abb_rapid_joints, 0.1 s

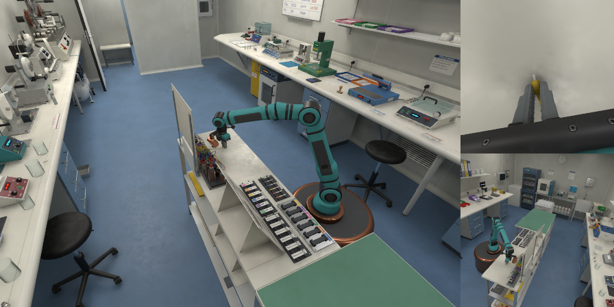R joints 36 18 88 -7 78 -55, 657 -464 16, -14 -5 -99, -35 94 0, 11. Camera 1104 882 981, -28 -76 -59, -94 35 -1
MoveAbsJ [35.9,18.5,88.1,-7.0,78.1,-54.6], vmax, fine, tool0;
g_MoveTo 10.5;

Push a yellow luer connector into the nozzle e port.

MoveAbsJ [35.9,18.2,86.9,-7.0,79.5,-54.7], vmax, fine, tool0;
g_MoveTo 0.2;
